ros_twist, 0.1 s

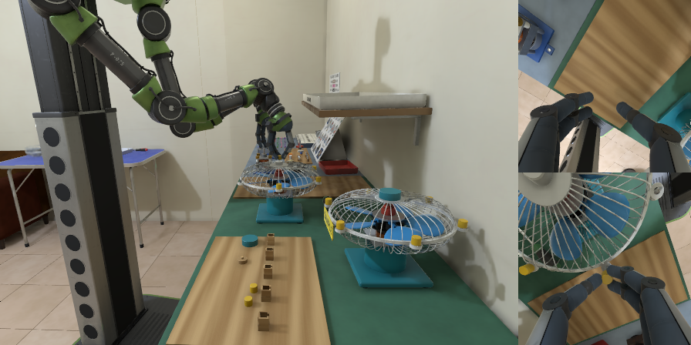R 563 179 180, 0 0 -100, -97 25 0, 5, tips 0 -11 146, 12 12 147, -12 11 146. L 466 361 183, 0 0 -100, 65 -76 0, 32, tips 0 25 145, 12 -24 146, -12 -24 146. Base. Camera 764 -911 407, -24 94 -25, 97 24 -3

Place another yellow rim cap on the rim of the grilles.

right_twist: {linear: {x: -0.002, y: 0.002, z: -0.030}, angular: {x: -0.08, y: 0.05, z: 0.00}}
right_gripper: {position: 0.000}
right_thumb: {thumb_x: 0.000, thumb_y: 0.000, thumb_z: 0.000}
right_index: {index_x: 0.000, index_y: 0.000, index_z: 0.000}
right_middle: {middle_x: 0.000, middle_y: 0.000, middle_z: 0.000}
left_twist: {linear: {x: 0.000, y: 0.000, z: 0.000}, angular: {x: 0.00, y: 0.00, z: 0.00}}
left_gripper: {position: 0.032}
left_thumb: {thumb_x: 0.000, thumb_y: 0.000, thumb_z: 0.000}
left_index: {index_x: 0.000, index_y: 0.000, index_z: 0.000}
left_middle: {middle_x: 0.000, middle_y: 0.000, middle_z: 0.000}
cmd_vel: {linear: {x: 0.000, y: 0.000}, angular: {z: 0.00}}
